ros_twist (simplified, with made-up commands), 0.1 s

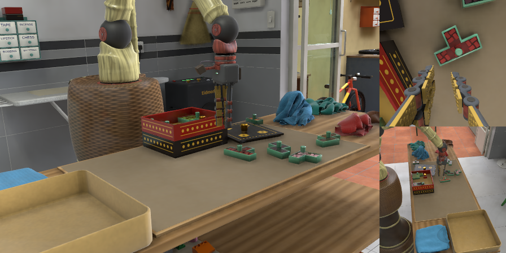R 574 -165 123, -2 0 -100, 74 -67 -2, 27. Base. Camera 1042 -1245 398, -47 85 -24, 88 47 -4

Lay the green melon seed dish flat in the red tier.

twist: {linear: {x: 0.107, y: 0.006, z: -0.069}, angular: {x: -0.05, y: -0.02, z: 0.06}}
gripper: {position: 0.027}
cmd_vel: {linear: {x: 0.000, y: 0.000}, angular: {z: 0.00}}
